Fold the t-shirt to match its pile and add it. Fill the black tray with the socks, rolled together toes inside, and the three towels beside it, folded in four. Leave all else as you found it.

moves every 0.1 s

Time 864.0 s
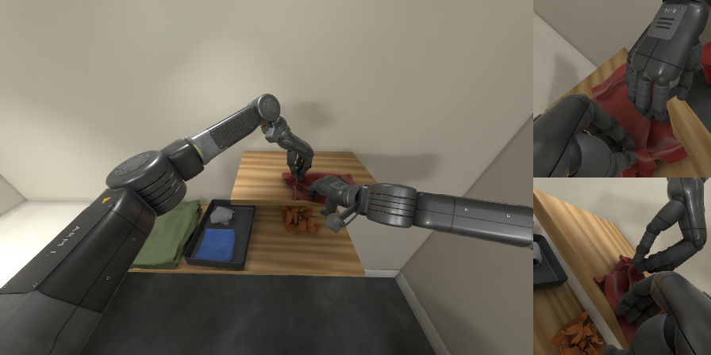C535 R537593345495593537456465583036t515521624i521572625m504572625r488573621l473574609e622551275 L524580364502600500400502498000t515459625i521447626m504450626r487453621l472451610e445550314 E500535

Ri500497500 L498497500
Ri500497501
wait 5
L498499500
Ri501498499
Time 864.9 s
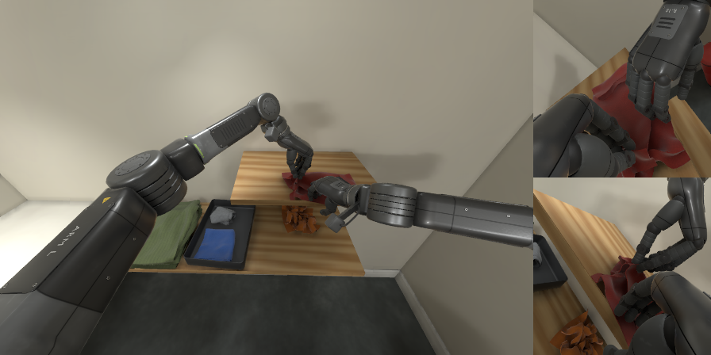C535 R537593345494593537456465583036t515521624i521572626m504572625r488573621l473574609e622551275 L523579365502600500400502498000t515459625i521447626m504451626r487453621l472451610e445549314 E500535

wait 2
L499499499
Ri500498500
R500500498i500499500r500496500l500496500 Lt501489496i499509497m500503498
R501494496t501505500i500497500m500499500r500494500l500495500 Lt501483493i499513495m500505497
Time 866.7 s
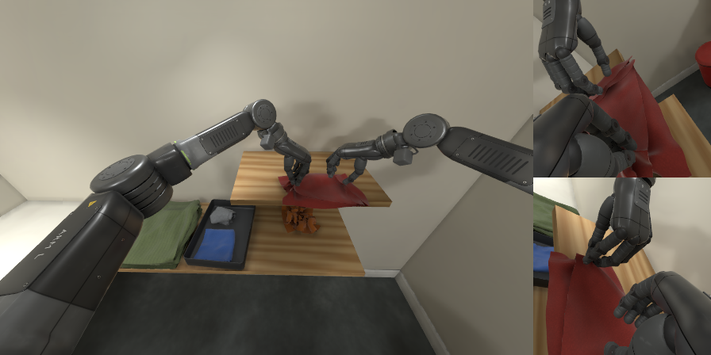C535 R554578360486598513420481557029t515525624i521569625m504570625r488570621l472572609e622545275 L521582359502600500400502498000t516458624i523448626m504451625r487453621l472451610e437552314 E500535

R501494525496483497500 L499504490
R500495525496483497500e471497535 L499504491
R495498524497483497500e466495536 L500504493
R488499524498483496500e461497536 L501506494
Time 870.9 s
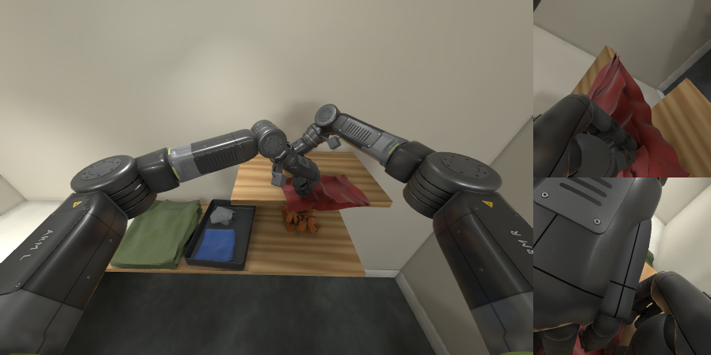C535 R517589374495600500400495496028t515526624i521568625m504569625r488569621l472571609e577548309 L526588354501597526400502497000t516458624i523448626m504451625r487453621l472451610e431551313 E500535

R501501496
hold
hold
R500499498
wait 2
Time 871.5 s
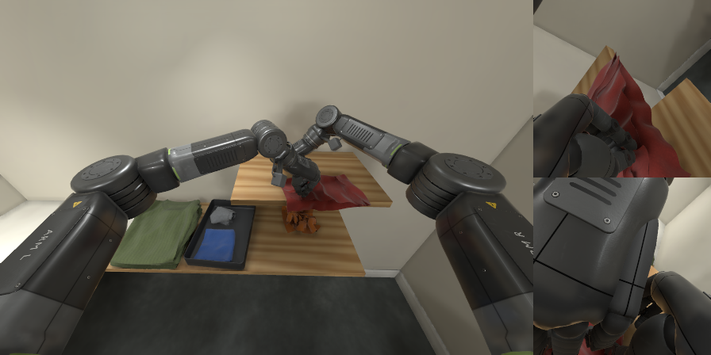C535 R518589373495600500400495496028t515526624i521568625m504569625r488569621l472571609e578549309 L526588354501597526400502497000t516458624i523448626m504451625r487453621l472451610e431551313 E500535

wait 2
R499500499
R499501499
R499502499
hold
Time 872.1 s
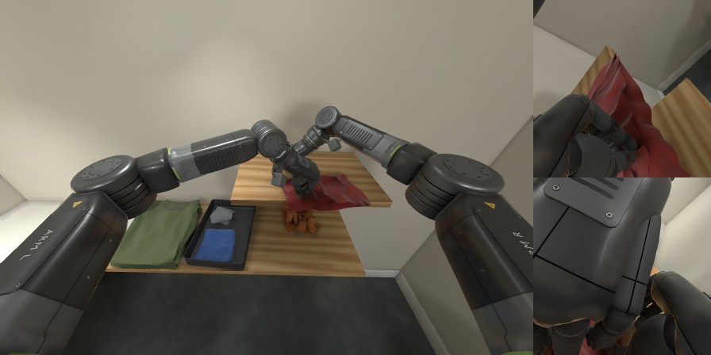C535 R518590373495600500400495496028t515526624i521568625m504569625r488569621l472571609e578549309 L526588354501597526400502497000t516458624i523448626m504451625r487453621l472451610e431551313 E500535

R499501498
R499502498
hold
R500502498500499499500r500498500l500498500
Rt500504500i500498500m500499500r500495500l500495500
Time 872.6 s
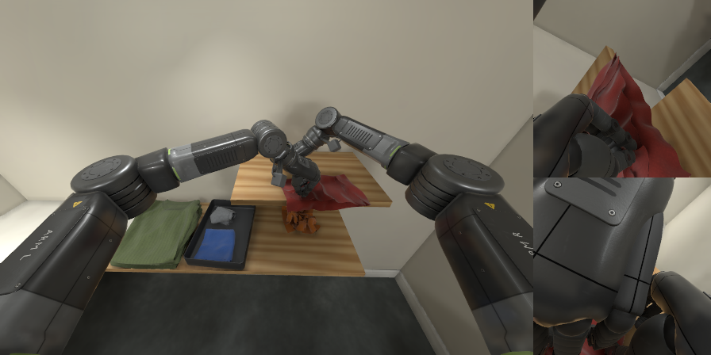C535 R518590373495600500400495496028t515526624i521568625m504569625r488569621l472571609e578549309 L526588354501597526400502497000t516458624i523448626m504451625r487453621l472451610e430551313 E500535

R499502499t501508498i500496499m500498499l500495500
Rt501509498i500495499m500497499
Rt501505499r500498500l500498500
Rt500500501i500499500m500499500
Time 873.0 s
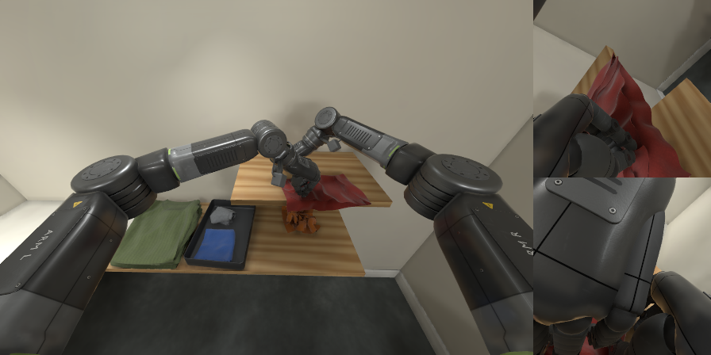C535 R518591373496600500400496495017t516533622i521565624m504566624r488564621l472566609e577549309 L526588354501597526400502497000t516458624i523448626m504451625r487453621l472451610e431551313 E500535

Rt500497501i500501500r500498500l500498500
Rm500500501
Rt500499500i500500501
Rt500505499i500496500m500498500
Rt501513496i500492498m500496498r500499500l500499500
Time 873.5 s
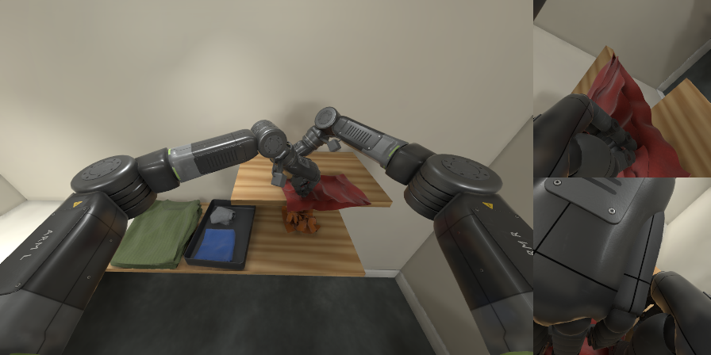C535 R518591373496600500400496495015t516534623i521564625m504565625r488562621l472564609e577549309 L526588354501597526400502497000t516458624i523448626m504451625r487453621l472451610e431551313 E500535

Rt501516495i500490497m500494498r500498500
Rt501513496l500498500
Ri500495499m500497500r500498500
R500500498i500495499m500497500r500498500l500498500
Rt501507498i500494499m500496500r500498500l500498500
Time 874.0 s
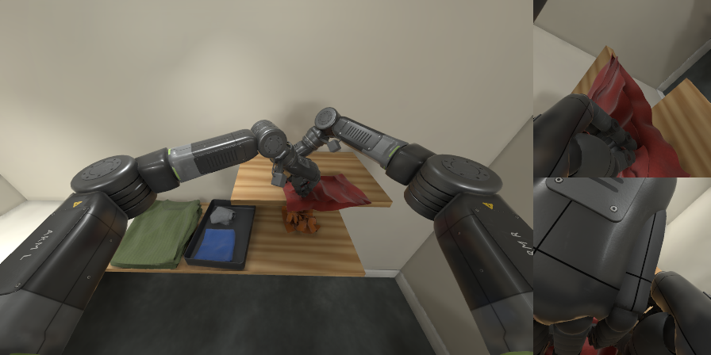C535 R518591373496600500400496495000t516544620i521558624m504560624r488559621l472561609e578550309 L526588354501597526400502497000t516458624i523448626m504451625r487453621l472451610e431551313 E500535

Rt501508497r500498500l500497500
Ri500493498m500496499r499498500
Rt501510497i499492498m500495499r499497500l501497500
hold
R500499499t501510496r500498500
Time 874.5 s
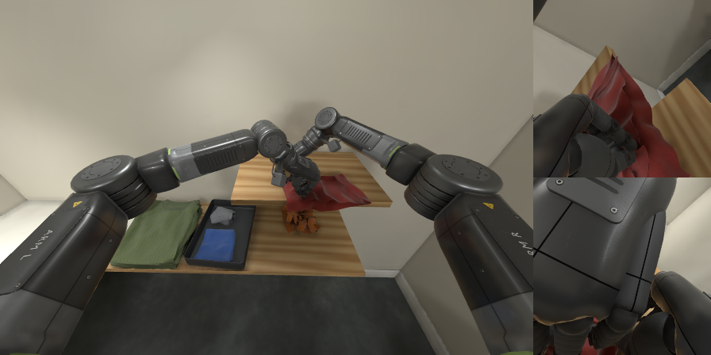C535 R518591373495600500400495495000t516544621i520558624m503559625r487556621l473557609e578549309 L526588354501597526400502497000t516458624i523448626m504451625r487453621l472451610e431551313 E500535

Rt501511495i500490497m501495498r500498500l500498500
R499500499m501494498
Rt501512495
hold
Rr500499500l500499500
Rt501513495
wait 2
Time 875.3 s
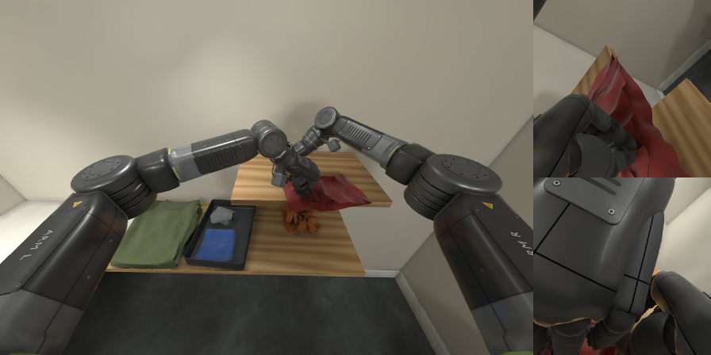C535 R518591373496600500400496495000t516543622i521557625m504558625r487553621l472555609e577549309 L526588354501597526400502497000t516458624i523448626m504451625r487453621l472451610e431551313 E500535

R500498499 L500497500
R500496501 L500495500
R499494503i499489497m500494498 L500493502
R499493504i499489496 L499493503
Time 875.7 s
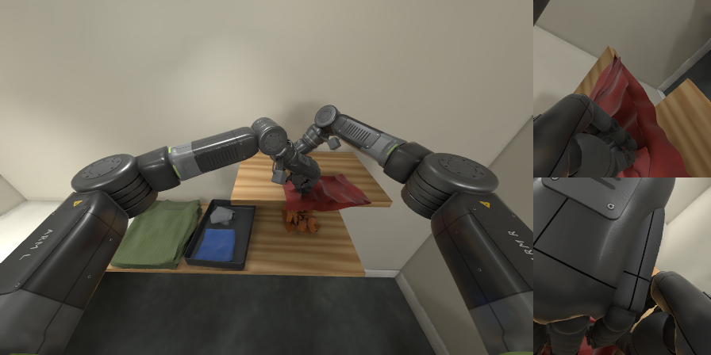C535 R518590374496600500400496495000t516543622i521557625m504557625r487553621l472555609e576549309 L526587355501597526400502497000t516458624i523448626m504451625r487453621l472451610e431551313 E500535

R499493506r500499500l500499500 L499493505
R499493508t501514495i500489496m500494498 L499494505
R499495509t501514494 L499495506
R499496510 L499496506
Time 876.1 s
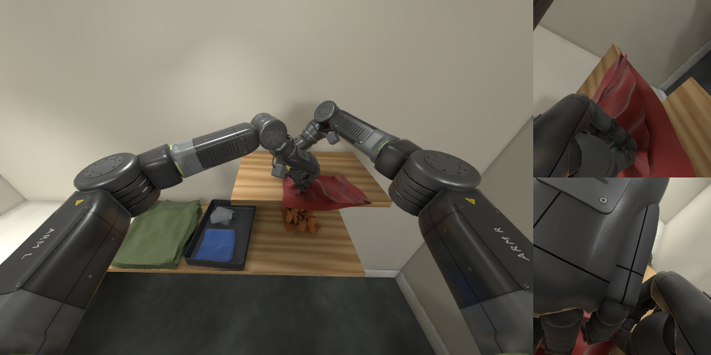C535 R518588378496600500400496495000t517543622i521557625m503557626r487552621l472554609e570548311 L526585357501597526400502497000t516458624i523448626m504451625r487453621l472451610e432550313 E500535

R499497509t501515494i499488496m501493497r500499500l500499500 L499497507
R499497508 L499498507
R499498507 L499498506
R499498505i499487495r500499500l500499500 L500498505
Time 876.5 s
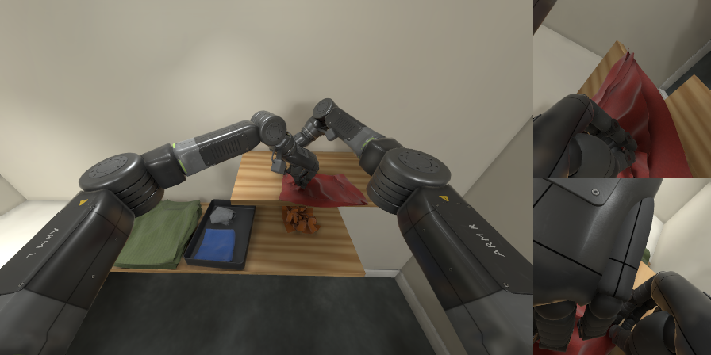C535 R518587382496600500400496495000t517544622i521558626m504556625r487551621l472553609e560548312 L526584360501597526400502497000t516458624i523448626m504451625r487453621l472451610e434550313 E500535

R499498502 L500498504
Re471500500 L500499502
hold
hold
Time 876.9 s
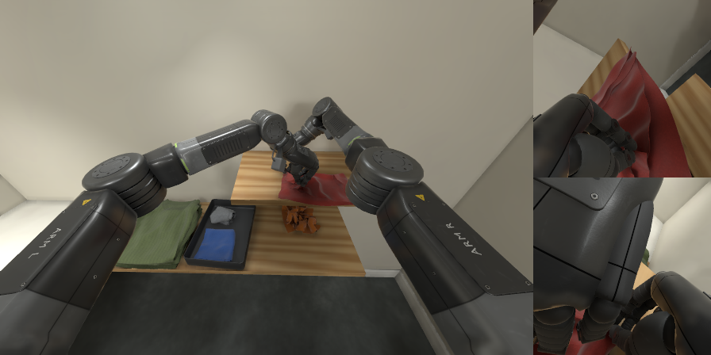C535 R518587383496600500400496495000t517544622i522558626m504556625r487551621l472552609e549547312 L526584362501597526400502497000t516458624i523448626m504451625r487453621l472451610e436550313 E500535

R500499497 L500498499
hold
hold
hold
hold
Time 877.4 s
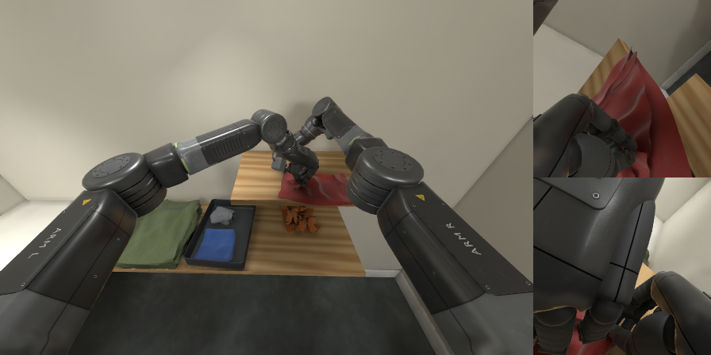C535 R518587383496600500400496495000t517544622i522558626m504556625r487551621l472552609e549547312 L526584362501597526400502497000t516458624i523448626m504451625r487453621l472451610e435550313 E500535

Re504500500 L497498498499500500500
R500498496e513500501 L494497497497501500500
R500497495e517499501 L492496496496502500500
R500496495 L491497494495502499500
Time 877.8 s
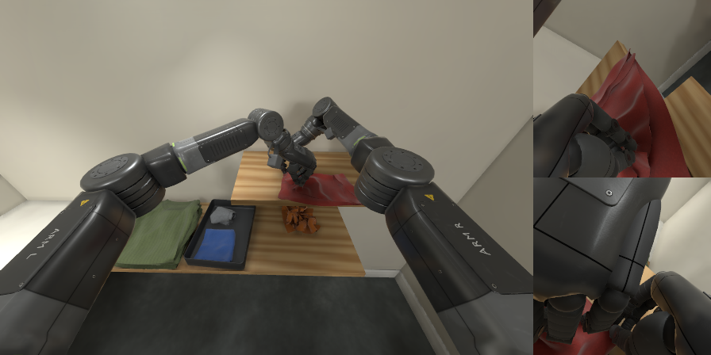C535 R518587383496600500400496495000t517544622i522558626m504556625r487551621l472552609e553547312 L524584361501598522400502499000t516458624i523448626m504451625r487453621l472451610e435551313 E500535

R499496494 L490497493494503500500
R498496494 L489498493494503500500
R498497494 L489499493494504500500
R498497494 L490501492493504500500
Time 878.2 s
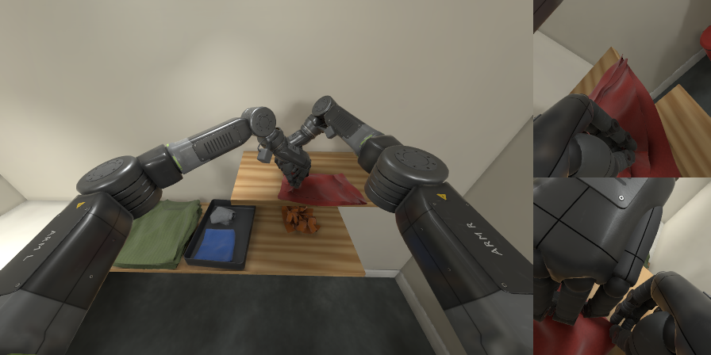C535 R517586382496600500400496495000t517544622i522558626m504556625r487551621l472552609e558547312 L521583359502599515400502503000t516458624i523448626m504451625r487453621l472451610e433552313 E500535

R499498494 L492502492493504500500
R499498494 L495502491493505500500
R499499494 L497503492493504501500
R499499495 L499505494494503501500
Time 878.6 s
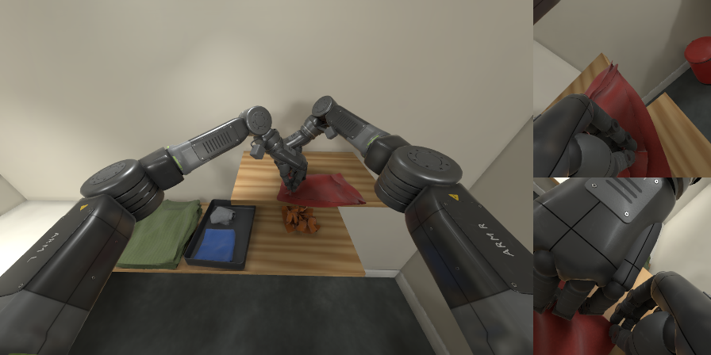C535 R517585380496600500400496495000t518544622i522558626m504556625r487551621l472552609e563547312 L518585356502600504400502509000t516458624i523448626m504451625r487453621l472451610e433554313 E500535

R499500496 L500505495495503501500
R500500497 L500504496496502500500
L500502497498501500500
L500501497
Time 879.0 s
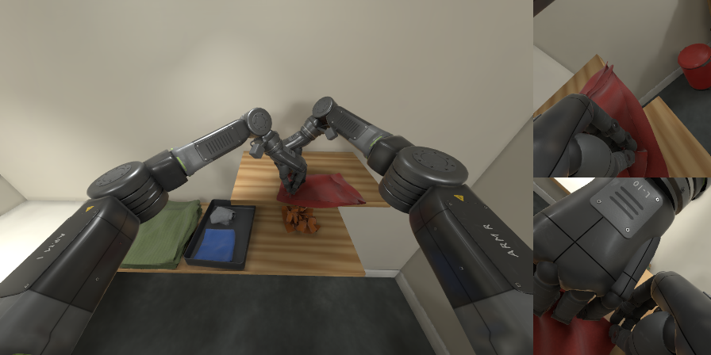C535 R517586379496600500400496494000t518544622i522558626m504556625r487551621l472552609e565547311 L518587355502600500401502511000t516458624i523448626m504451625r487453621l472451610e434555313 E500535

hold
hold
R499495497500501501500 L501498497
R499491495501502501500 L501497497499500501500
R500487494 L501496497
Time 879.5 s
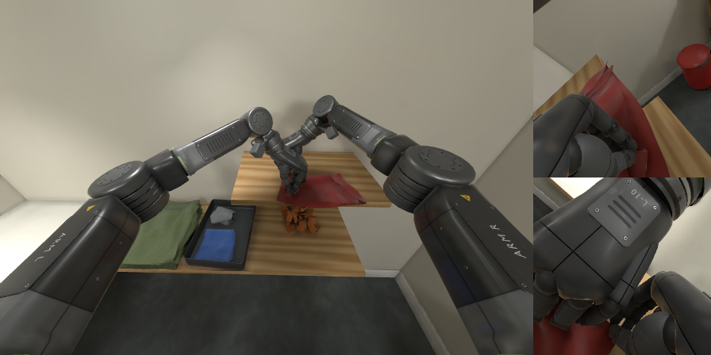C535 R516584378495600500400495496000t518544622i522558626m504555625r487551621l472552609e567546311 L518586355502600499401502511000t516458624i523448626m504451625r487453621l472451610e435555313 E500535

R500485494 L500496497
R500485495m500495498 L499497497
R499487495 L498499497
R499493496 L498503498
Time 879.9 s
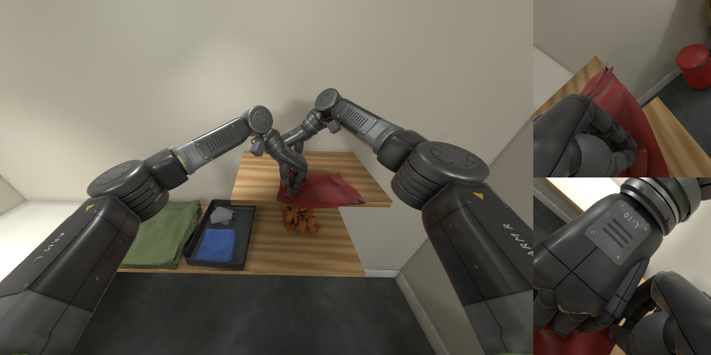C535 R516579377495600500400495496000t518544622i522558626m504553624r487551621l472552609e570544310 L518585355501600499401501511000t516458624i523448626m504451625r487453621l472451610e435554313 E500535

R499497496t500515494 L499507498e499501500
R500500497r500499500 L500509498
R500500497i498486495 L500509498
R500501497t500515493l500499500 L500508497
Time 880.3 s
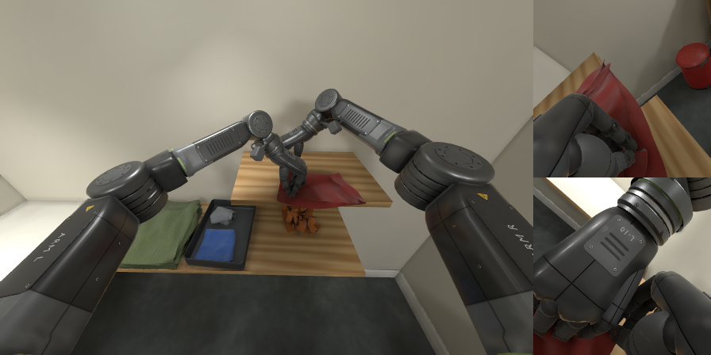C535 R516580376495600500400495496000t517544623i522558626m504553624r487550621l472552609e571544310 L518589355501600500401501511000t516458624i523448626m504451625r487454621l472451610e434555313 E500535

R500501498m501496498 L500507497
R499502499 L500505498
R499502500 L500504498
R499505501
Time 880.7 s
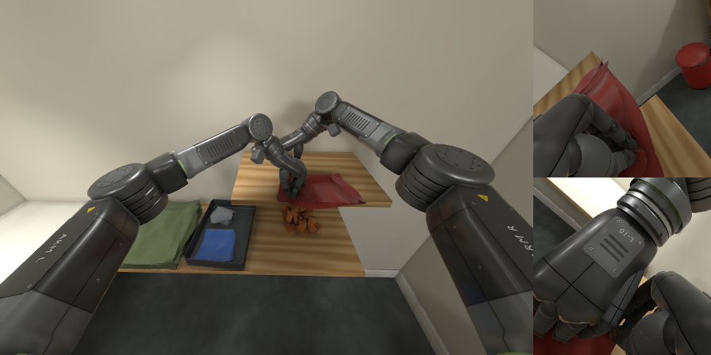C535 R516581376495600500400495496000t517544623i521558626m504553624r487550621l472551609e572545310 L518590355501600500401501511000t516458624i523448626m504451625r487454621l472451610e434556313 E500535

R499508502
R499511503
R500512502
R500511502
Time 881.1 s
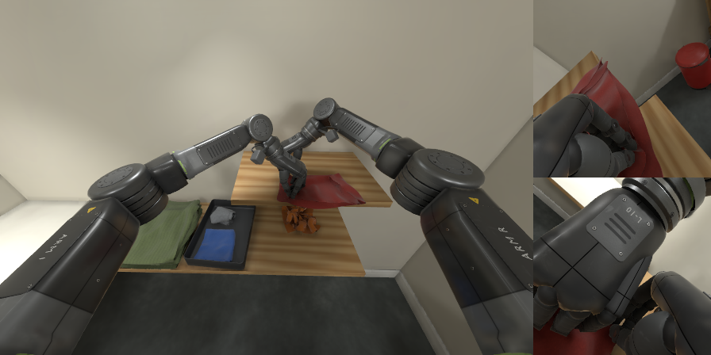C535 R516586377495600500400495496000t517544623i521558626m504553624r487550621l472551609e571548311 L518590355501600499401501511000t516458624i523448626m504451625r487453621l472451610e434556313 E500535

R500509501
R500506500
R500504499
R500502499
